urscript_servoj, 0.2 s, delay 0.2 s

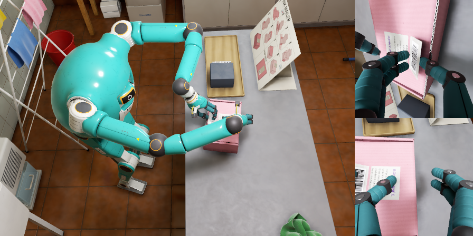R joints 97 30 -45 46 98 -77 22, 665 14 127, 4 65 -76, 99 10 14, 60, tips 0 -39 146, 12 38 147, -12 38 147. L joints 108 39 -78 107 60 -90 97, 537 8 106, 53 5 -85, -84 -7 -53, 16, tips 0 17 145, 12 -16 146, -12 -16 147. Torso joints 424. Base. Camera 706 -810 1386, -21 51 -84, 96 27 -7
servoj([1.6925, 0.5246, -0.7836, 0.8087, 1.7054, -1.3508, 0.3774]) # right
rq_move(133) # right
set_thumb([0.000, -0.039, 0.146]) # right
set_index([0.012, 0.038, 0.147]) # right
set_middle([-0.012, 0.038, 0.147]) # right
servoj([1.8936, 0.6834, -1.3538, 1.8680, 1.0443, -1.5675, 1.6966]) # left
rq_move(223) # left
set_thumb([0.000, 0.017, 0.145]) # left
set_index([0.012, -0.016, 0.146]) # left
set_middle([-0.012, -0.016, 0.147]) # left
set_torso([0.424])
set_base([0.000, 0.000, 0.0000])

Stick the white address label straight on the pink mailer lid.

servoj([1.6847, 0.5367, -0.8353, 0.8176, 1.6859, -1.2378, 0.4979]) # right
set_thumb([0.000, -0.040, 0.146]) # right
set_middle([-0.012, 0.039, 0.147]) # right
servoj([1.8924, 0.6834, -1.3541, 1.8678, 1.0444, -1.5666, 1.6964]) # left
rq_move(224) # left
set_middle([-0.012, -0.015, 0.147]) # left
